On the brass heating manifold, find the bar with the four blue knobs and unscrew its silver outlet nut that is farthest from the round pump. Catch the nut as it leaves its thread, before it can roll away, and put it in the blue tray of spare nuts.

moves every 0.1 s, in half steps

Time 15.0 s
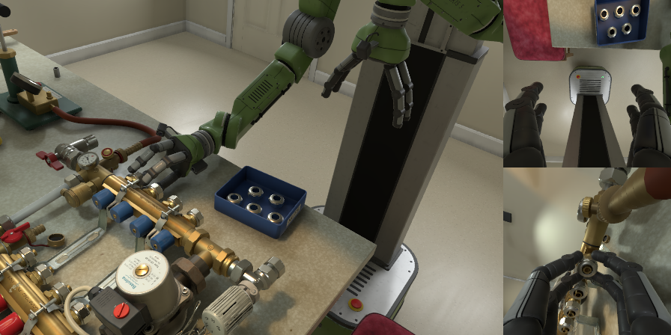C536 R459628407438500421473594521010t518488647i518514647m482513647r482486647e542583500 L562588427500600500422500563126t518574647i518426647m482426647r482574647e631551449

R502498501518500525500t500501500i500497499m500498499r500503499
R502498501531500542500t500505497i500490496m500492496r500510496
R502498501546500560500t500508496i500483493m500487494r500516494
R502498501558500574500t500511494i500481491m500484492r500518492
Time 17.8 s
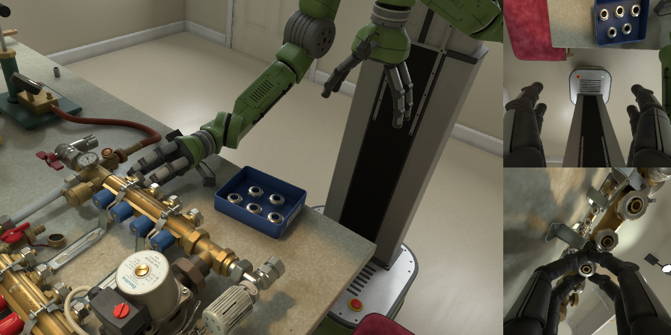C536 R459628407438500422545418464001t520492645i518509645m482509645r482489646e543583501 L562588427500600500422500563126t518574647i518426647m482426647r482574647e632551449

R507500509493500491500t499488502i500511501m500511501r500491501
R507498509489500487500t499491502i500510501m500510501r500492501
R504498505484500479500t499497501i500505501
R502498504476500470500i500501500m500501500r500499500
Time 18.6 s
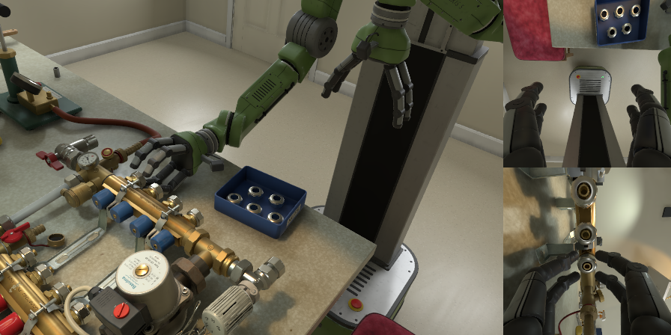C536 R460628409438500422491401506023t518480647i518520647m482520646r482481647e544583502 L562588427500600500422500562126t518574647i518426647m482426647r482574647e631551449

R502498501434500419500
R502498501435500417500
R500498500435500417500
R500498500434500419500
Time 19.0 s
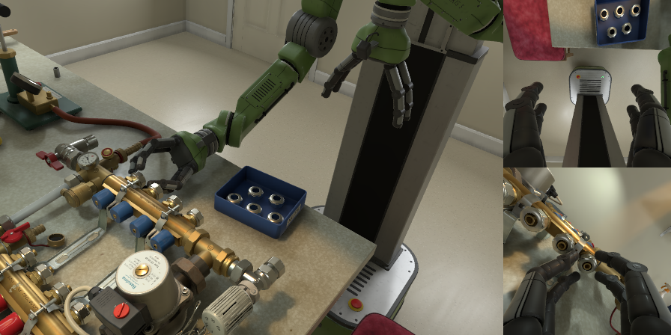C536 R460628409438500422439436548022t518481647i518519647m482519646r482481647e544583502 L562588427500600500422500563126t518574647i518426647m482426647r482574647e631551449

R502498501434500419500
R502498501435500417500
R502498501435500417500
R502498504435500417500
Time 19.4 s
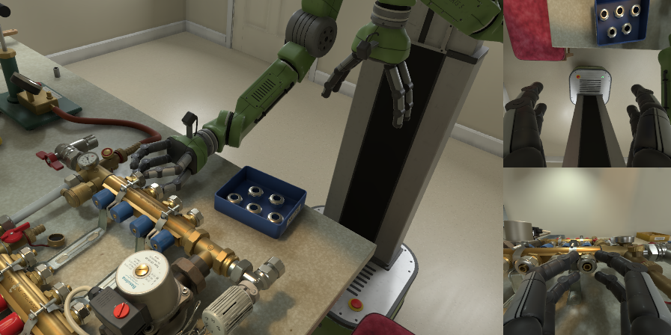C536 R460628409438500422422509562022t518481647i518519647m482519646r482481647e544583502 L562588427500600500422500563126t518574647i518426647m482426647r482574647e631551449

R501498503434500419500
R500498500436500420500
R502500501439500422500
R502498501444500430500
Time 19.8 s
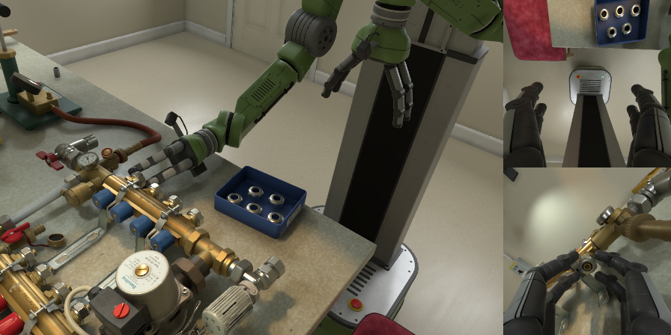C536 R460628409438500422443569545022t518481647i518519647m482519646r482481647e543582502 L562588427500600500422500563126t518574647i518426647m482426647r482574647e631551449

R498498496457500447500
R493498489470500464500e490502489
R493498489484500479500e492502490
R496498495493500489500e496500495
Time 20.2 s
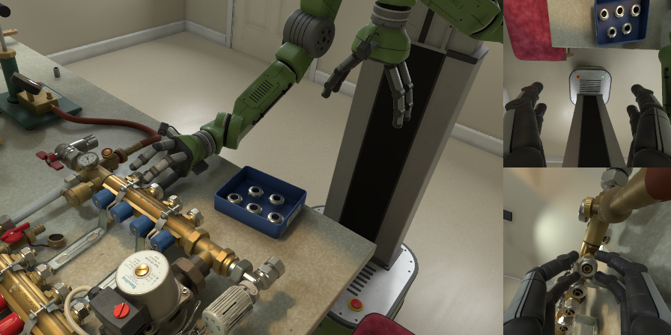C536 R459628407438500422474594521022t518481647i518519647m482519646r482481647e542582500 L562589427500600500422500563126t518574647i518426647m482426647r482574647e631551449

hold
R502498501
hold
hold
Rt500504500i500497500m500498501r500503500
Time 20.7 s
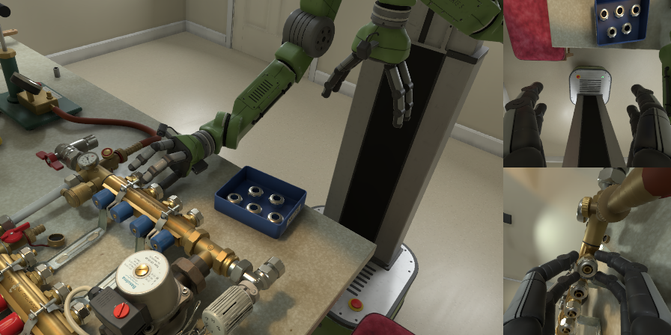C536 R459628407438500422476595520022t518481647i518519647m482519646r482481647e542582500 L562588427500600500422500563126t518574647i518426647m482426647r482574647e631551449

Rt500506500i500495500m500496501r500505500
R502498501501500503500t500506500i500495500m500495500r500505500
Rt500506500i500495500m500494500r500505500
R500498500502500504500t500506500i500495500m500494500r500505500
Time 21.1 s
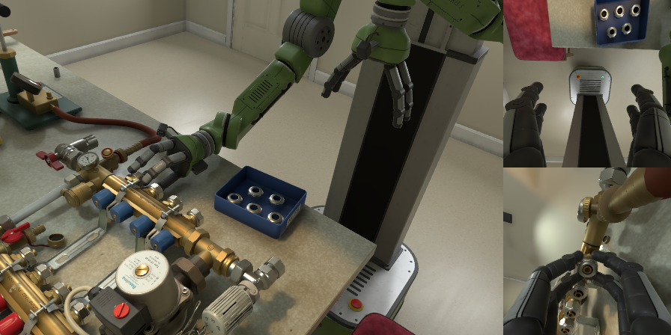C536 R459628407438500422474595520011t518488647i518514647m482514647r482486647e542582500 L562588427500600500422500563126t518574647i518426647m482426647r482574647e631551449

R502498501508500510500t500501500i500499500m500494500r500505500
R502498501520500526500t500503499i500496499m500497499r500504499
R502498501531500542500t500507497i500490496m500492496r500509496
R502498501546500560500t500510495i500486494m500488494r500513494
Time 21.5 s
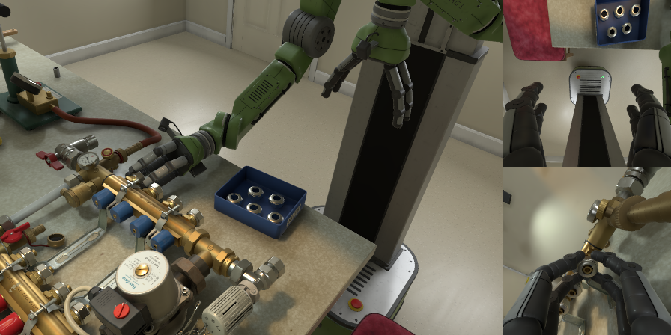C536 R459628407438500422454581536006t519491647i518513647m482512647r482488647e542582500 L562588427500600500422500563126t518574647i518426647m482426647r482574647e631551449

R502498501558500574500i500486494m500487494r500513494
R502500501564500580500t499508496i500486494m500485493r500514494
R502500501563502582500t499508497i500486494m500484493r500515493
R502500501565502583500t499509496i500486493m500483491r500516492
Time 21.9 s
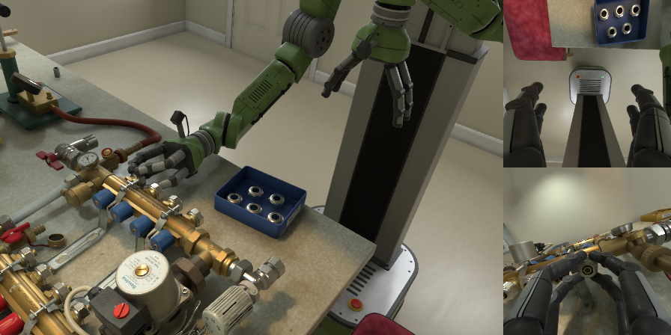C536 R459628407438500421423520560000t519493645i518509646m482511646r482488647e542582500 L562588427500600500422500563126t518574647i518426647m482426647r482574647e631551449

R502500501565502583500t499508496m500484492
R501500503564502580500i500488494
R501500503564502580500t499507497
R501498503564500580500
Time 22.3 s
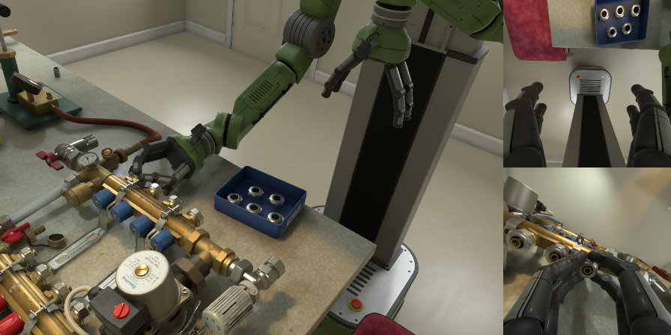C536 R459628407438500422430455556000t519493645i518509645m482511646r482488646e542583500 L562588427500600500422500563126t518574647i518426647m482426647r482574647e631551449

R501498503565500583500
R501498503565500583500
R501498503563500582500
R502498504563500582500
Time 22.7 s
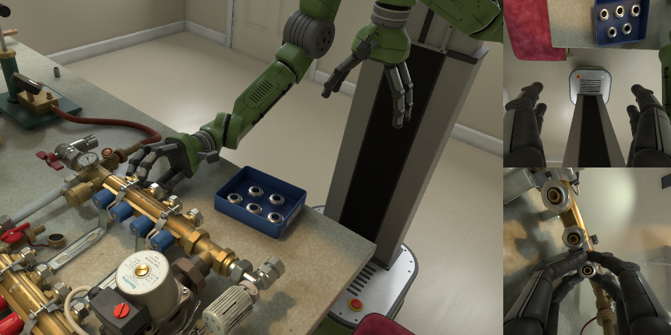C536 R459628407438500422481403515000t519493645i518509645m482511646r482488646e542583500 L562588427500600500422500563126t518574647i518426647m482426647r482574647e631551449

R502498504564500580500
R502496504560500575500
R503496507552500568500
R503496507540500554500
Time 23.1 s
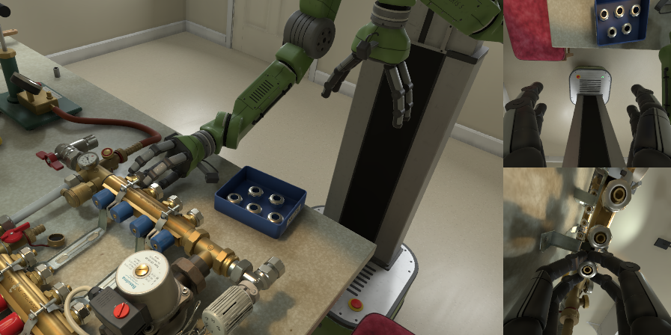C536 R459628407438501422528407477000t519493645i518509645m482511646r482488646e542583501 L562588427500600500422500563126t518574647i518426647m482426647r482574647e631551449

R504496505527500537500i501489496r501517492
R504498505516500521500
R506498506508500510500t499505498i501492497m501487494r501515493
R505498508504502505500t499503498i501494497m501489495r501513494
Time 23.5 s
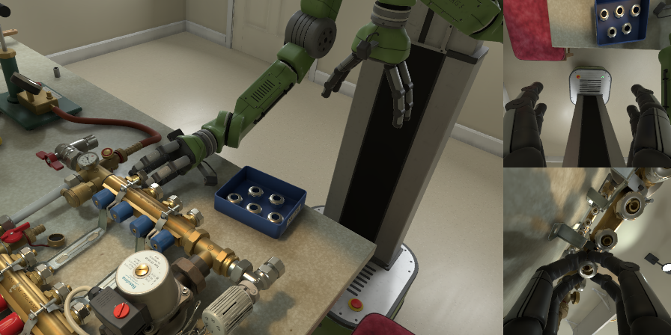C536 R460628408438500422545418464000t519493646i518509646m482511646r482488646e543583501 L562588427500600500422500563126t518574647i518426647m482426647r482574647e631551449

R506498506i501494497m501489495
Ri501494497m501489495r501513494
Rt499504499i501494498m501488495r501514494
hold
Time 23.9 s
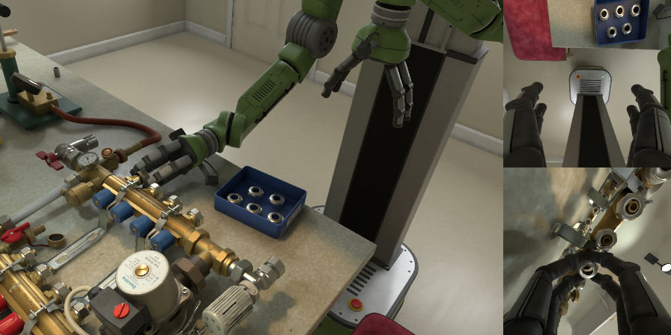C536 R460628409437500422545418464000t519493645i518509645m482511646r482488646e544583502 L562588427500600500422500563126t518574647i518426647m482426647r482574647e631551449

hold
R504498505i501493497m501488495r501514494
R508498510
R512498514
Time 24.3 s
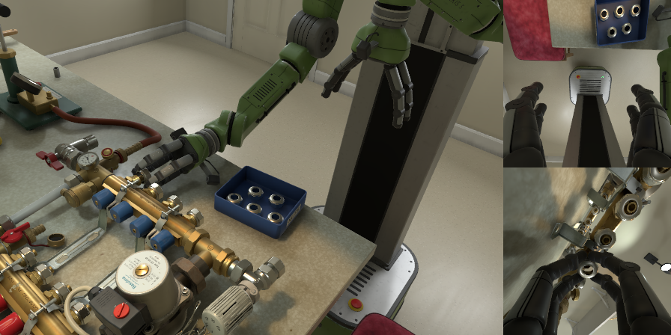C536 R461628410437500422545418464000t519493646i518509646m482511646r482488646e545583503 L562588427500600500422500563126t518574647i518426647m482426647r482574647e631551449

R513498517
R512492514504502493500
R513490510511504486500
R516482507515508479500i501493498m501488495r501514494
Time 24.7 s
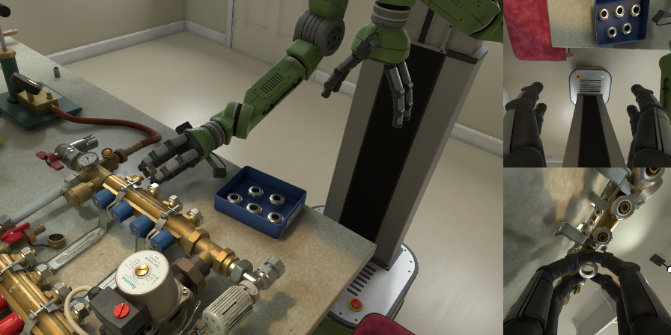C536 R463627412436509424538417458000t519493646i518509646m482511646r482488646e550584508 L562588427500600500422500563126t518574647i518426647m482426647r482574647e631551449

R525482508520508475500i501493498m501488495r501514494
R534486502517502475500i501493498m501488495r501514494
R527488502513504482500i501493497m501488495r501514494
R518486506511508486500i501493497m501488495r501514494
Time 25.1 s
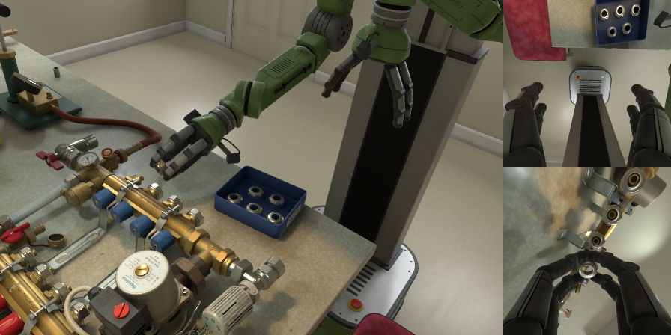C536 R469625413437528428523418448000t519493646i518509646m482511646r482488646e555583514 L562588427500600500422500563126t518574647i518426647m482426647r482574647e631551449

R521488503514510485500i501493497m501488495r501514494
R533486499517510480500i502494497m501488495r501514494
R546484497519508472500t498504498i502493496m502487494r501515493
R551482496520508470500t498505498i502491496m502485494r502517493
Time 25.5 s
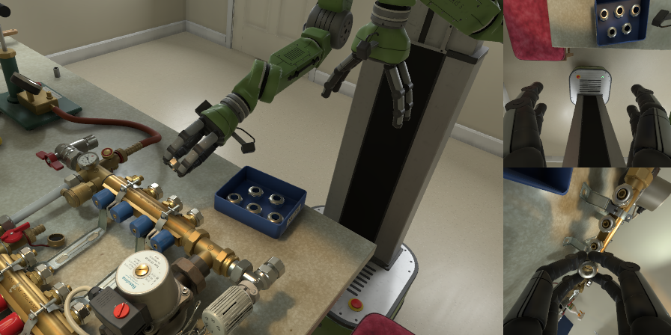C536 R476622413438547437505423437000t519493646i518509645m482511646r482488646e557583517 L562588427500600500422500563126t518574647i518426647m482426647r482574647e631551449

R556486496522508471500t498506498i502489496m502484493r502518492
R558488493522508471500t499507497i502489495m502483492r502518491
R559488491522508471500i502489495m502483492r502518491
R558488488522508471500i502489495m502483492r502518492
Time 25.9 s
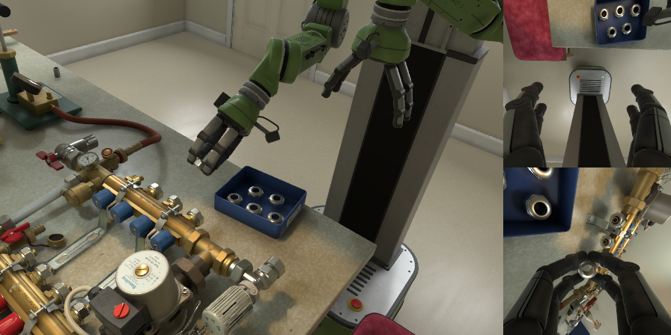C536 R489620412446568450486435426000t519493646i518509645m482511646r482488646e554582515 L562588427500600500422500563126t518574647i518426647m482426647r482574647e631551449

R558490488523508469500i502489495m502483492r502518492
R560494489523510469500i502489495m502483492r502518492
R558496488523510469500i502489495m502483492r502518491
R558496488523508469500i502489495m502483492r502518491
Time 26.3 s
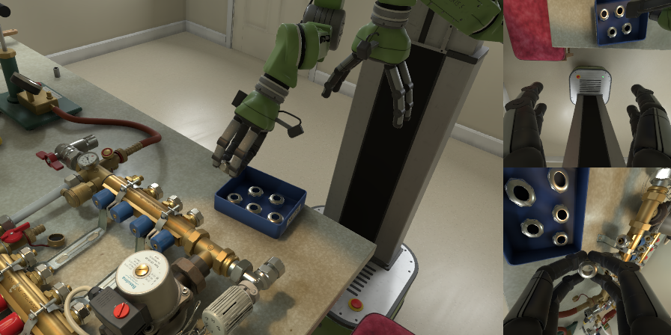C536 R500619411457583464470450419000t519493646i518509645m482511646r482488646e551580505 L562588427500600500422500563126t518574647i518426647m482426647r482574647e631551449

R557500487523508469500i502489495m502483492r502518491
R554504488523508469500t498506497i502489495m502483492r502518492
R551504489521508468500i502489495m502483492r502518492
R548506489521510468500i502489495m502483492r502518491
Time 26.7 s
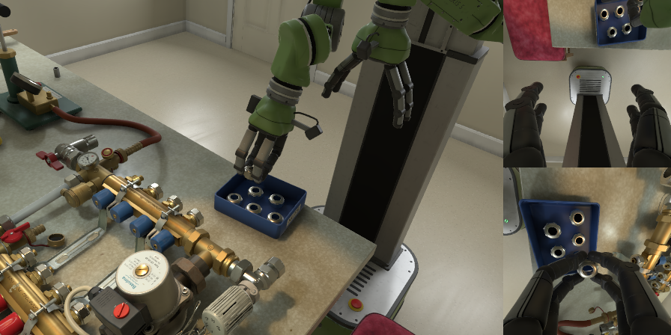C536 R513620408477596482455473415000t519493646i518509645m482511646r482488646e548577494 L562588427500600500422500563126t518574647i518426647m482426647r482574647e631551449

R544508489522510471500i502489495m502483492r502518491e485484442
R537508492520508475500i502490495m502483492r502518491e486484450
R528508496516506477500i502490495m502483492r502518491e489486461
R520508498511504481500i502490495m502483492r502518491
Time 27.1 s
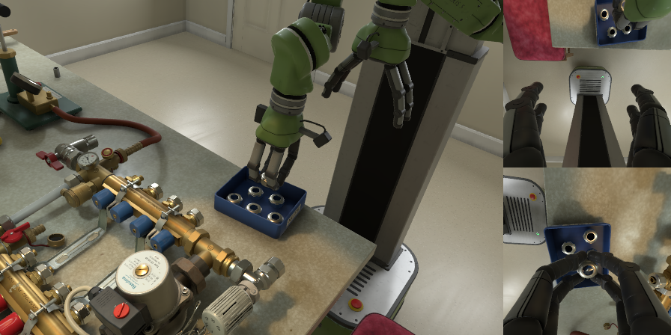C536 R520622407494600496447494416000t519493646i518509645m482511646r482489646e545573483 L562588427500600500422500563126t518574647i518426647m482426647r482574647e631551449

R514506499508504486500t499503498i502494498m502487494r502514494
R509504501505502491500i502495498m502488494r502513494
R504502500503502495500i502494498m502487494r502513494
Rt499504499i502494498m502487495r502513494
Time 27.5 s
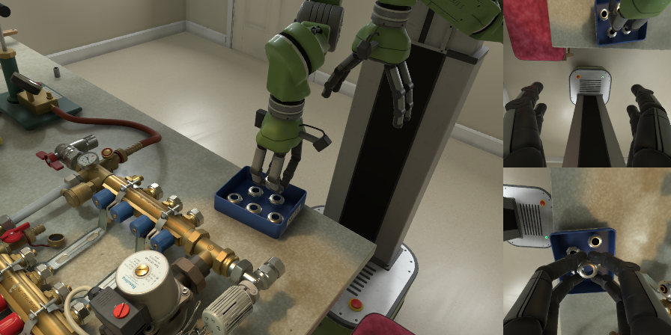C536 R522623407500600500445500417001t519493645i518509646m482512646r482488646e544572480 L562588427500600500422500563126t518574647i518426647m482426647r482574647e631551449

R502498501501500498500i502494498m502487495r502513494
Ri502494498m502487495r502514494
Ri502494498m502487495r502514494
R499502502i502494497m502487494r502514493
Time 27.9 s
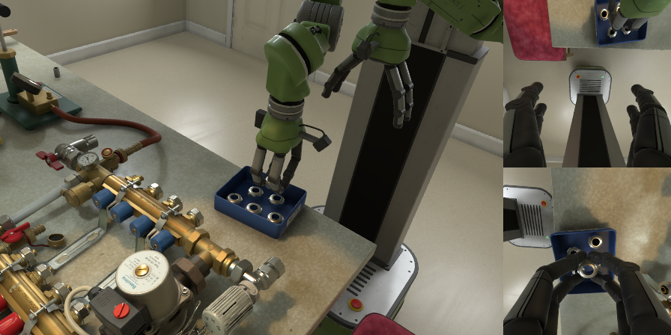C536 R522623407500600500445501416001t519493646i518510646m482512646r482488646e543571480 L562588427500600500422500563126t518574647i518426647m482426647r482574647e631551449

R499512502i502493497m502487494r502514493
R501522503i502493497m502487494r502514494
R502530504i502494497m502487494r502513494
R502536504i502494497m502487494r502513494
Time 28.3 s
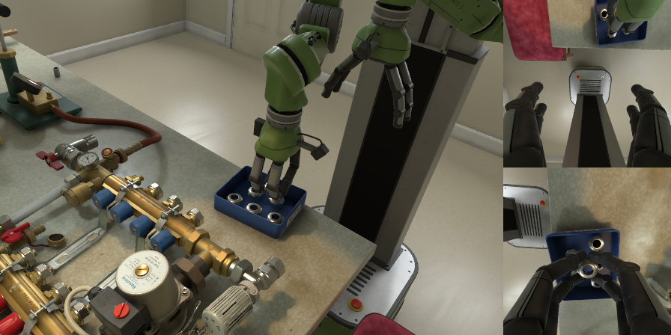C536 R522628407500600501445501416000t519493646i518509646m482512646r482488646e544573480 L562588427500600500422500563126t518574647i518426647m482426647r482574647e631551449

R501534503i502494498m502487495r502513495
R501528503i502494498m502487495r502514495
R501522503i502494498m502487495r502514494
R502514501i502493497m502487494r502515493
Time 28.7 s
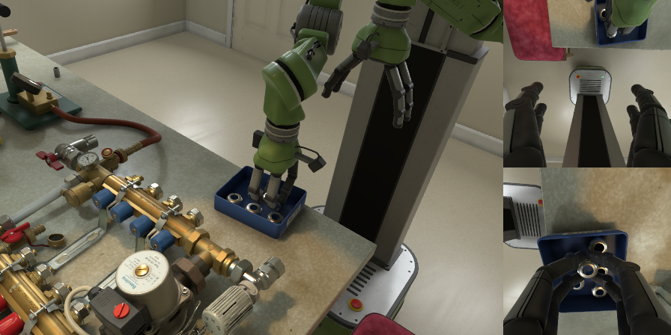C536 R522635407500600501445501416001t519493646i518510646m482512646r482488646e544574481 L562588427500600500422500563126t518574647i518426647m482426647r482574647e631551449

R500508500i502493497m502487494r502514493
R499504502i502493497m502487494r502514494
Ri502493497m502487494r502513494
Ri502494497m502487494r502513494
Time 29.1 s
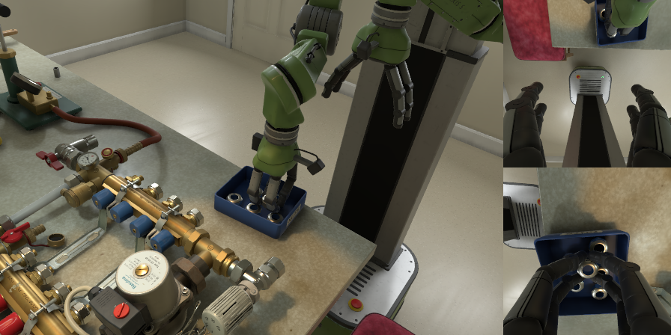C536 R522636407500600501445501416000t519493646i518510646m482512646r482488646e544574481 L562588427500600500422500563126t518574647i518426647m482426647r482574647e631551449

R502498501i502494497m502487494r502513494
Ri502494497m502487494r502514494
Rt499502499i501496499m501492497r501508497
Rt500501500i500499500m500499500r500501500
R502496501t500499500i500501500m500501500r500499500
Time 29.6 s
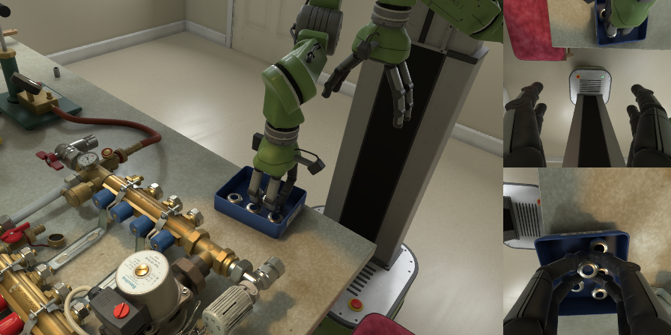C536 R522636407500600500445501416001t519493646i518510646m482513646r482488646e544574481 L562588427500600500422500563126t518574647i518426647m482426647r482574647e631551449

R502494501t500498500i500501500m500501500r500499500
R501490503t500497500i500502500m500502500r500498500
R501480503t500497500i500503500
R499464502t499490500i500509500m500507499r500493499
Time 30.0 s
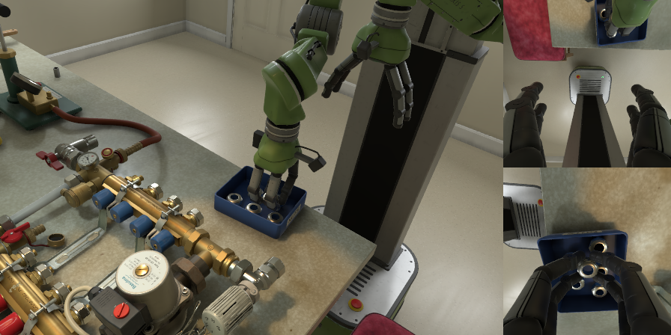C536 R522634407500600500445500416006t519490646i518512646m482515646r482485647e544574481 L562588427500600500422500563126t518574647i518426647m482426647r482574647e631551449

R500448500t499485500i500517500m500515499r500487499
R502434501t500482500i500522500m500521499r500483500
R501424503t500482501i500519501m500519501r500481501
R499420502t500487501
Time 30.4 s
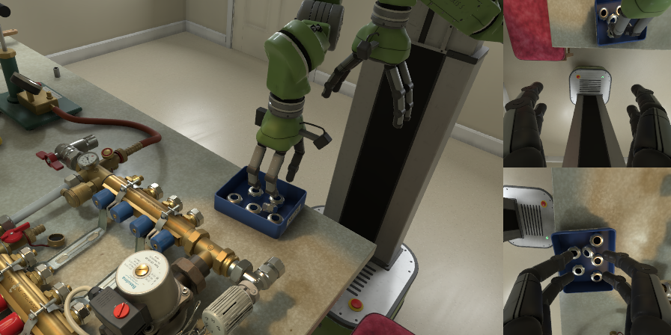C536 R522620407500600500445500416047t519470647i518533646m482534646r482468646e543571480 L562588427500600500422500563126t518574647i518426647m482426647r482574647e631551449

R502428501t500492500i500505500m500504501r500494500
R502440501
R501456503m500499500
R499472502
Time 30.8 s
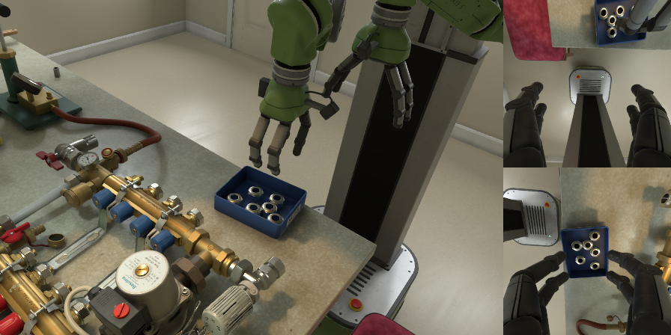C536 R522607407500600500445500416060t519462647i518538646m482539647r482462646e543565478 L562588427500600500422500563126t518574647i518426647m482426647r482574647e631551449

R500488500
hold
R502498501
hold
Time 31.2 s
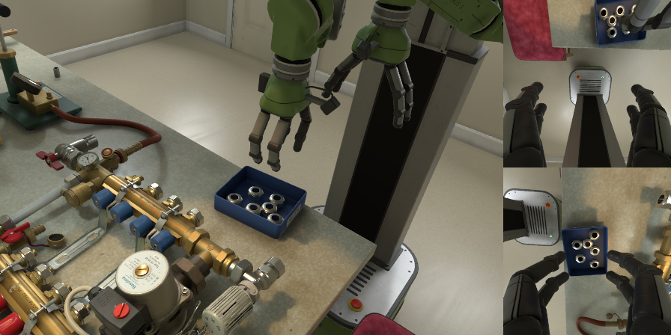C536 R522606407500600500445501416060t519462647i518538646m482538647r482462646e543564478 L562588427500600500422500563126t518574647i518426647m482426647r482574647e631551449

hold
hold
hold
hold
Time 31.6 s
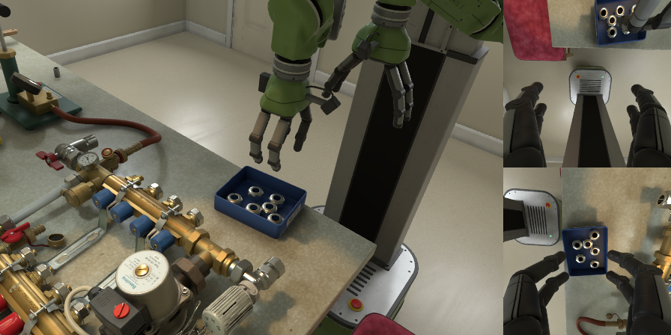C536 R522606407500600500445501416060t519462647i518538646m482538647r482462646e543564478 L562588427500600500422500563126t518574647i518426647m482426647r482574647e631551449

hold
hold
hold
hold
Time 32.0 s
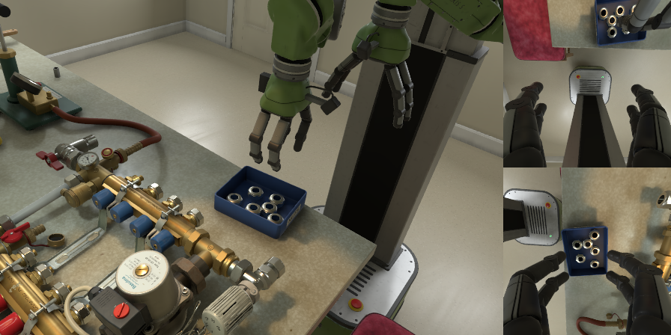C536 R522606407500600500445501416060t519462647i518538646m482538647r482462646e543564478 L562588427500600500422500563126t518574647i518426647m482426647r482574647e631551449

done
